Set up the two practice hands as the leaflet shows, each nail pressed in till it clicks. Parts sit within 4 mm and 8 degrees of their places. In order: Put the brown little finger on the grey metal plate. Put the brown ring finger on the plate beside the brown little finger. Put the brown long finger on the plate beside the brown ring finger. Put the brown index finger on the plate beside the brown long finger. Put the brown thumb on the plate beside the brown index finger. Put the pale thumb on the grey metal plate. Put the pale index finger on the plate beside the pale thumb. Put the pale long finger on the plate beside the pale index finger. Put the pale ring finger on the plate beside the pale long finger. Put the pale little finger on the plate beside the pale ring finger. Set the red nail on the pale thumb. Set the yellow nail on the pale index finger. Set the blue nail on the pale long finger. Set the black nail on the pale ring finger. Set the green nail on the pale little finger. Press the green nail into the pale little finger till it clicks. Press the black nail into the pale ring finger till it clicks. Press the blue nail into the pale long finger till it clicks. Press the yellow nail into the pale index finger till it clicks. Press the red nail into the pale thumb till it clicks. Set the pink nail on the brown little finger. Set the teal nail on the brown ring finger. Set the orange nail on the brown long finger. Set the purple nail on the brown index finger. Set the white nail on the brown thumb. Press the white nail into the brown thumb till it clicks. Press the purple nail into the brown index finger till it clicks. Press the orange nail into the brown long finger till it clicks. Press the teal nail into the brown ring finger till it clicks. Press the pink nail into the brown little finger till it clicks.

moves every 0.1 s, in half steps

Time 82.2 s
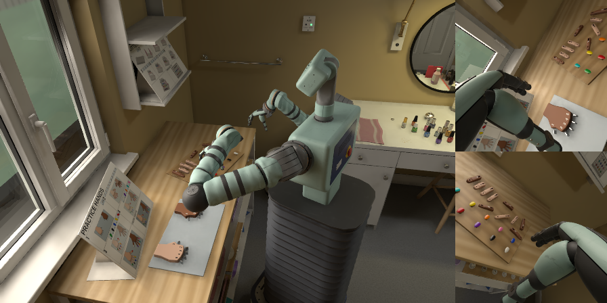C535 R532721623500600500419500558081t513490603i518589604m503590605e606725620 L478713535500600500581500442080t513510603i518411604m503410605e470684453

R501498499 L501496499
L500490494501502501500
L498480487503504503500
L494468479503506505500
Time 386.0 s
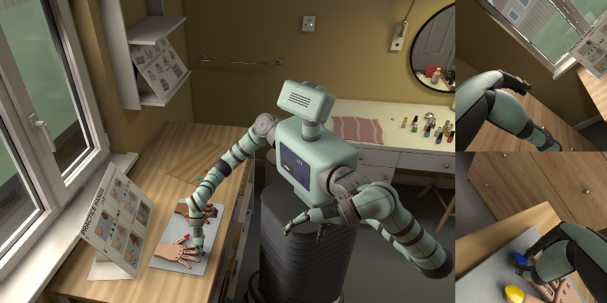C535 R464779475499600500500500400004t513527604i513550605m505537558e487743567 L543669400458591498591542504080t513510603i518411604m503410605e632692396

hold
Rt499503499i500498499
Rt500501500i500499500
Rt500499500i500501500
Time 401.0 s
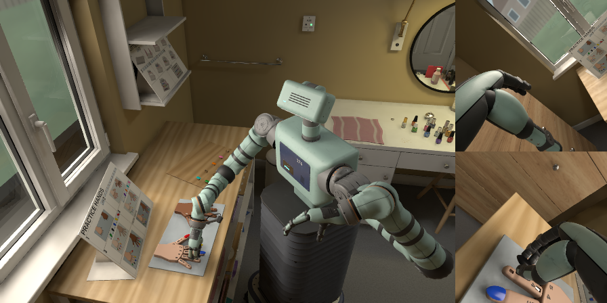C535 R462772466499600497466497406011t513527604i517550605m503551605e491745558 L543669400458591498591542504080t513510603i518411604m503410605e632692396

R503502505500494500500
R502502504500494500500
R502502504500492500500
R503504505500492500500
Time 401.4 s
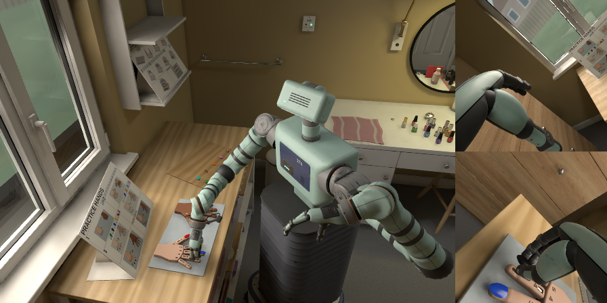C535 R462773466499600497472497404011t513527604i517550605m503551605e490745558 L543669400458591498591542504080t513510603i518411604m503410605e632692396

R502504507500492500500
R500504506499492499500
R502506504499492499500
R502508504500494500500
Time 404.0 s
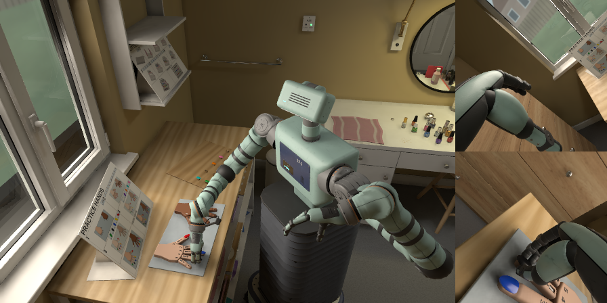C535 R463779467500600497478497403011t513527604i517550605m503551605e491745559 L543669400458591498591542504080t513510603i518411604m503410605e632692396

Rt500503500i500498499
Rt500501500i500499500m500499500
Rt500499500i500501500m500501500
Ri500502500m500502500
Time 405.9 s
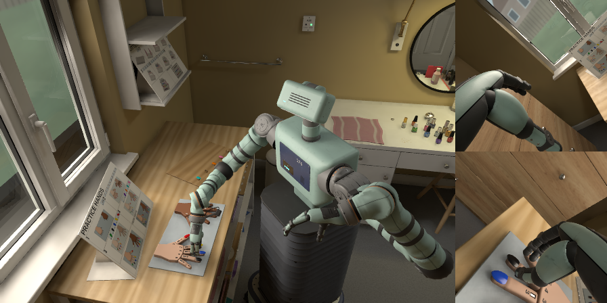C535 R463769473499600497476497403020t512523604i517556605m503556605e489744563 L543669400458591498591542504080t513510603i518411604m503410605e632692396

R503470591500506500500e508506576
R504480605500508500500e515506588
R504488607501508499500e519502594
R504492607501508499500
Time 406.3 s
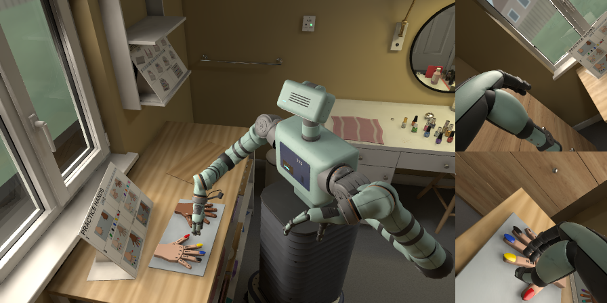C535 R463765495499600497470496405020t512523604i517556605m503556605e492745582 L543669400458591498591542504080t513510603i518411604m503410605e632692396

R504492607501508499500
R504494610501508499500
R504496610501508499500e544482595
R504498610500508500500
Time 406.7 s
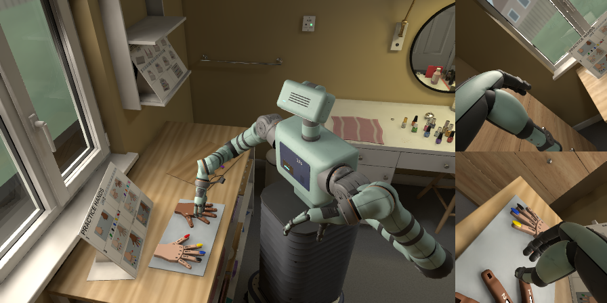C535 R464764519498600496464496407020t512523604i517556605m503556605e499742604 L543668400458591498591542504080t513510603i518411604m503410605e632692396

R502500609500508500500
R504502607501508499500
R504504607501508499500e565466574
R502506609501510499500e573470565
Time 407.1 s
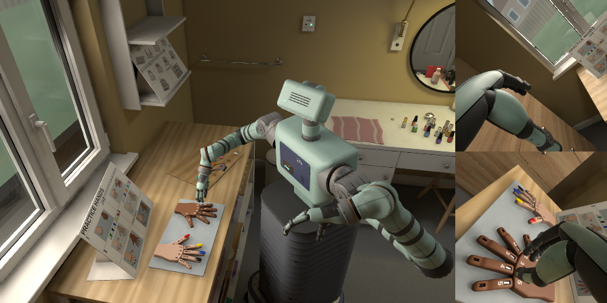C535 R464765542499600496458496409020t512523604i517556605m503556605e513734623 L543668400458591498591542504080t513510603i518411604m503410605e632692396

R504506610500510500500e573466559
R505506609501508501500e573466551
R504508607503508500500e572470540
R502508606501508499500e570474530
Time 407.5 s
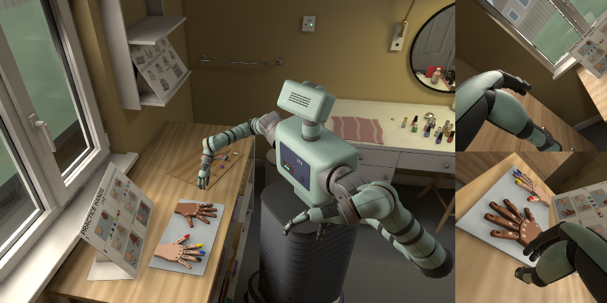C535 R465767566499600496452496412020t512523604i517556605m503556605e530728634 L543668400458591498591542504080t513510603i518411604m503410605e632692396

R504510605500508500500
R504510592501508501500
R502508576503508500500
R501504557
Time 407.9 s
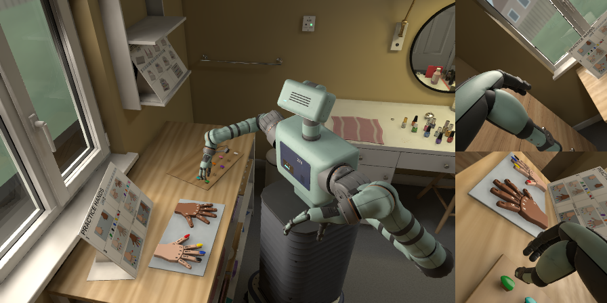C535 R466769584498600497448496415020t512523604i517556605m503556605e541723638 L543668400458591498591542504080t513510603i518411604m503410605e632692396

R501502538
R501502520500502500500
hold
R501498501
hold
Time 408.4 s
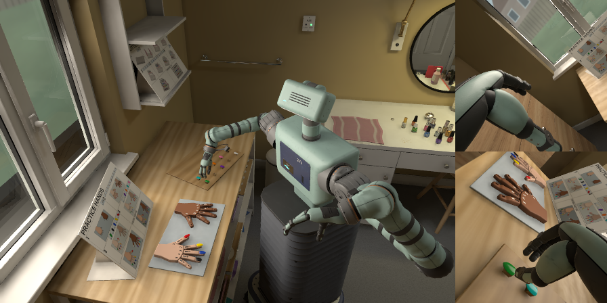C535 R466769588498600497447496415020t512523604i517556605m503556605e544723638 L543668400458591498591542504080t513510603i518411604m503410605e632692396

Rt500497500i500502500m500502500
R500508500t500496500i500503500m500503500
R500520500501500501500
R500530500
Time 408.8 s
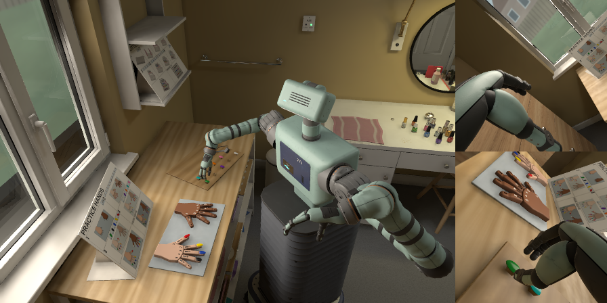C535 R466773588498600497447496415026t512520604i518558605m503559605e544724637 L543668400458591498591542504080t513510603i518411604m503410605e632692396

R500534500
R501530501e503522487
R503520500e504518490
R500508500e500510494
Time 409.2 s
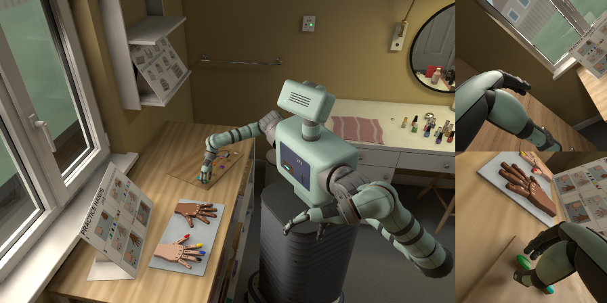C535 R466779588498600497447496415027t512520604i518559605m503559605e545728635 L543669400458591498591542504080t513510603i518411604m503410605e632692396

R500500500
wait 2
Rt501506500i500494500m500495500
hold
Ri500494500m500495500
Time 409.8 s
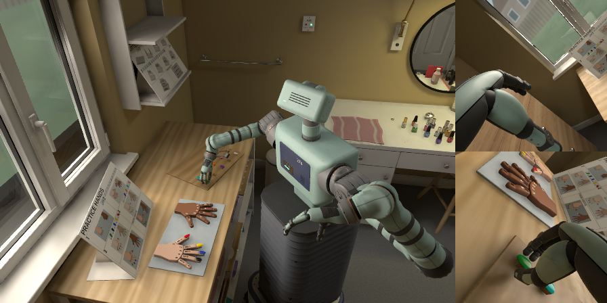C535 R466779588498600497447496415019t513523604i518555606m503556605e545729635 L543668400458591498591542504080t513510603i518411604m503410605e632692396

Rt500504500i500494500m500494500
Rt500504500i500494500m500495500
Rt500504500i500494500m500494500
Rt499500500i500498500m500498500
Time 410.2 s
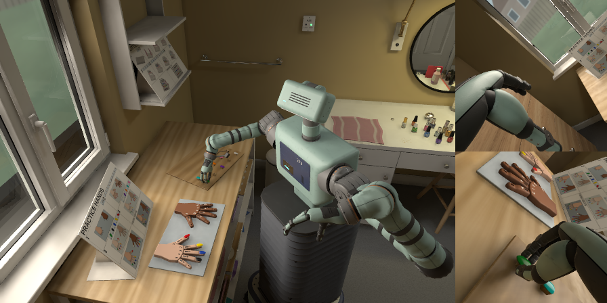C535 R466779588498600497447496415011t513527605i518550606m503550606e545729635 L543668400458591498591542504080t513510603i518411604m503410605e632692396

R501498501t500504499i500496498m500499499
hold
hold
hold
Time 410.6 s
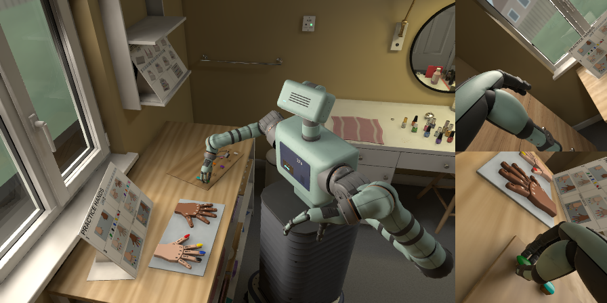C535 R466779588498600497447497415011t513527605i518550606m503550605e545729635 L543669400458591498591542504080t513510603i518411604m503410605e632692396

R501484501
R501470499
R498458487
R492452469
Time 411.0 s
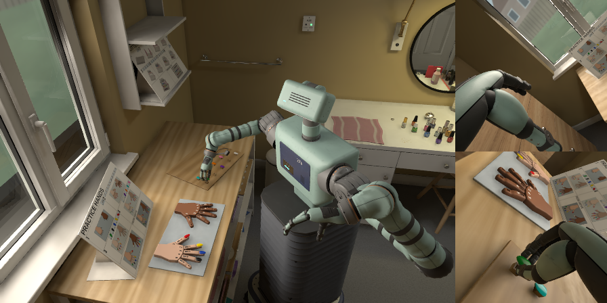C535 R465774587498600497447497415010t513527605i518549605m503551605e543726636 L543668400458591498591542504080t513510603i518411604m503410605e632692396

R485462441
R479474418e443510489
R477482405e431520479
R478488401499502499500e425524471
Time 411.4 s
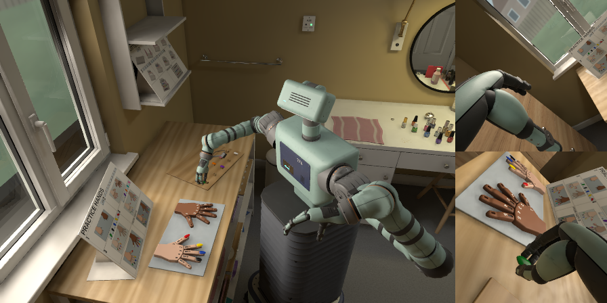C535 R461768570498600498447497415010t513527605i518549605m503551605e531726635 L543668400458591498591542504080t513510603i518411604m503410605e632692396

R480490399e425528461
R480490399e426532451
R481492401e427534444
R482494399e429536435
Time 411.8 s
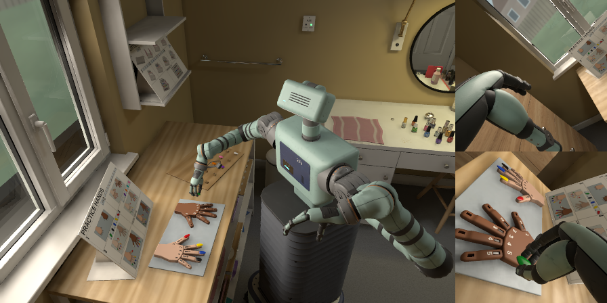C535 R456767547499600498446497416010t513527605i518549605m503551605e514733624 L543669400458591498591542504080t513510603i518411604m503410605e632692396

R484494398e436534427
R485494396e440532420
R487496397e447530415
R491498399500502500500e453528411
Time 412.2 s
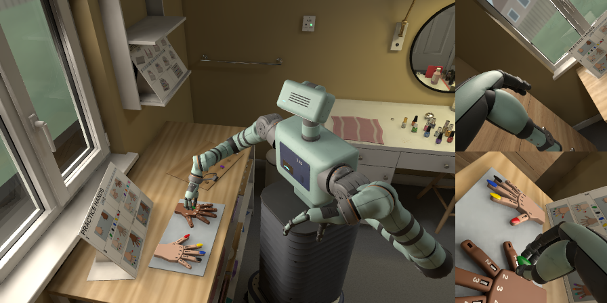C535 R453766524499600498446497416010t513527605i518549605m503551605e500740607 L543669400458591498591542504080t513510603i518411604m503410605e632692396

R492498397e459524408
R494500396e466520406
R495502397
R499504398
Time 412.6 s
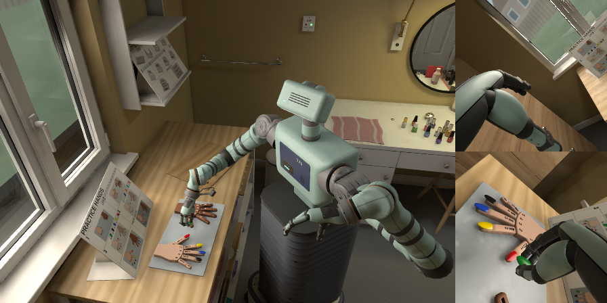C535 R451767501499600498445498416010t513527605i518549605m503551605e492744586 L543669400458591498591542504080t513510603i518411604m503410605e632692396

R502506398
R504508399
R507508399
R510510404
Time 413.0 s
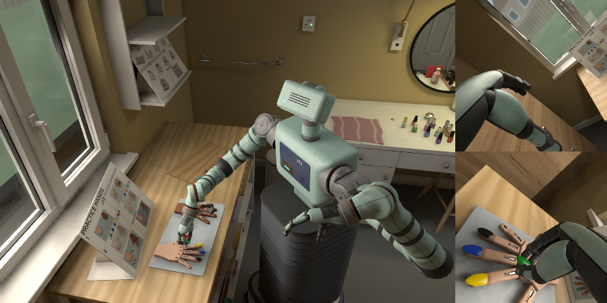C535 R451769478499600498445498417010t513527605i518549605m503551605e489744565 L543669400458591498591542504080t513510603i518411604m503410605e632692396

R512512417
R511510433497502500500
R511506451
R509504468499500501500
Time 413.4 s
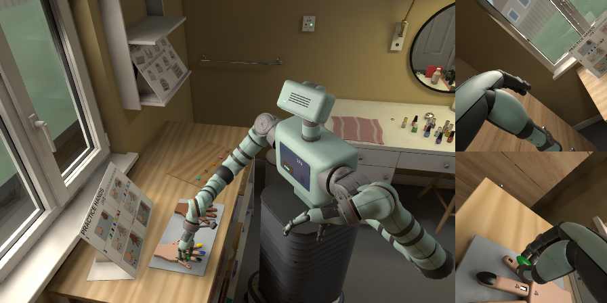C535 R453771462499600498444498417010t513527605i518549605m503551605e489742552 L543669400458591498591542504080t513510603i518411604m503410605e632692396

R505502486
Rt501504498
hold
hold
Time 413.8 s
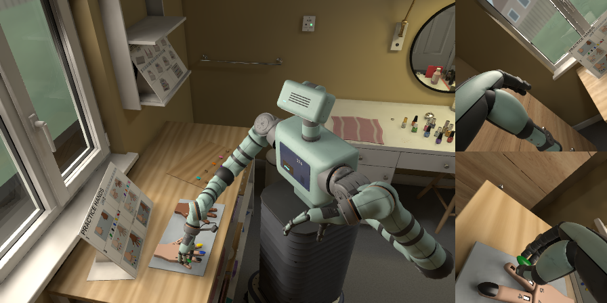C535 R454772460499600498444497417010t513527604i518549605m503550605e490742550 L543669400458591498591542504080t513510603i518411604m503410605e632692396

R503502500500502500500
R503508500
R503512500501502499500
R503514500501504499500
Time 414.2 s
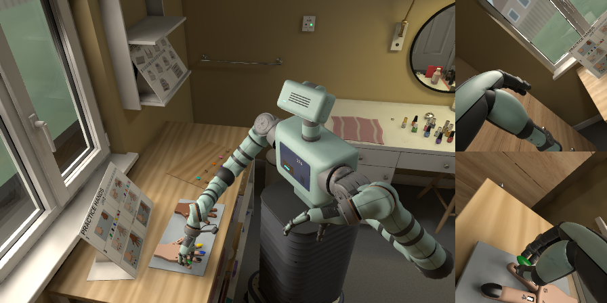C535 R454774460499600498443498418010t513527604i518549605m503550605e490742549 L543669400458591498591542504080t513510603i518411604m503410605e632692396

R501514501
R501510501
R500508503
R500506503
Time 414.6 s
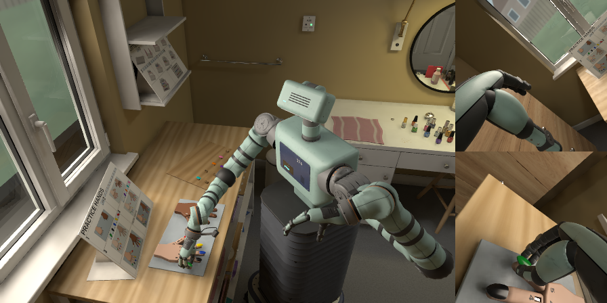C535 R454777459499600498442498418010t513527604i518549605m503550605e491743549 L543669400458591498591542504080t513510603i518411604m503410605e632692396

hold
hold
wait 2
R500498503
R500500503
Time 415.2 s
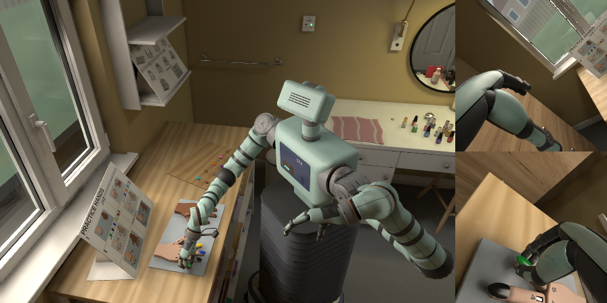C535 R454778459499600498442498418010t513527604i518549605m503550605e491743549 L543669400458591498591542504080t513510603i518411604m503410605e632692396

R502500504
R502500504
R500500503
hold
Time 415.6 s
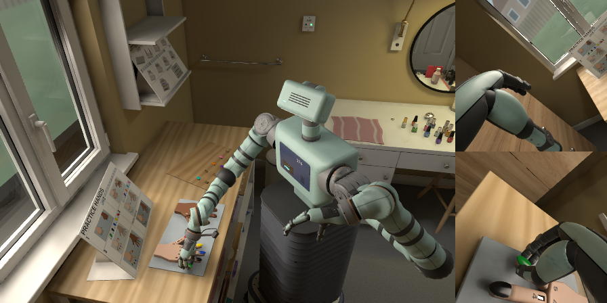C535 R454779460499600498442498418010t513527604i518549605m503550605e491743549 L543669400458591498591542504080t513510603i518411604m503410605e632692396

hold
R501498501
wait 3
Rt501503500i500498500
Rt500501500i500499500
Rt500499500i500501500m500501500
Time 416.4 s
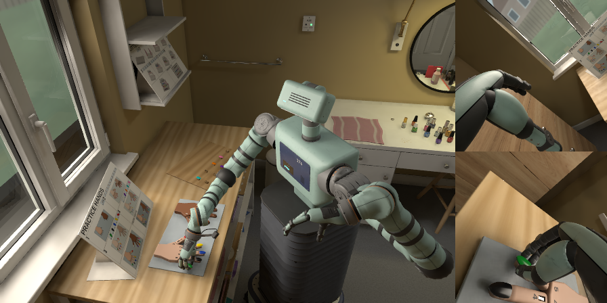C535 R454779459499600498442498418011t513526604i518550606m503550605e491743549 L543669400458591498591542504080t513510603i518411604m503410605e632692396

Rm500502500
Rt500498500i500502500m500503500
Rt500497500i500503500m500503500
Ri500503500m500503500
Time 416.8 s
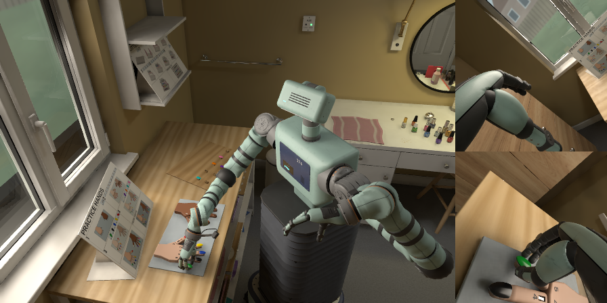C535 R454779459499600498442498418016t513524604i518552606m503553605e491743549 L543669400458591498591542504080t513510603i518411604m503410605e632692396

Rt500499500i500504500m500503500
hold
hold
hold
hold
